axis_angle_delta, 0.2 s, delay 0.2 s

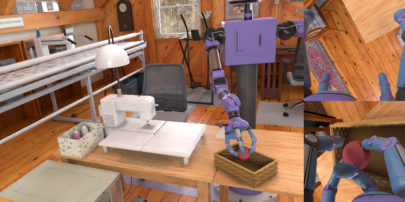R 822 -172 119, 63 14 -76, -77 23 -60, 0, tips 0 -45 179, 34 0 181, 0 -26 114, -34 0 181. L 466 404 558, 40 -3 -91, -10 -100 -1, 195, tips 0 110 179, 110 0 179, 0 -110 179, -110 0 179. Camera 2128 -416 856, -94 -14 -32, -12 99 -9

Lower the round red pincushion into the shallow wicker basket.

right position: -0.5 0.1 -6.3; rotation: -0.20 0.91 0.36 4.5; index: -0.4 0.0 -0.1; middle: 0.0 0.0 0.0; ring: 0.5 0.0 -0.1
left position: 0.0 0.0 0.0
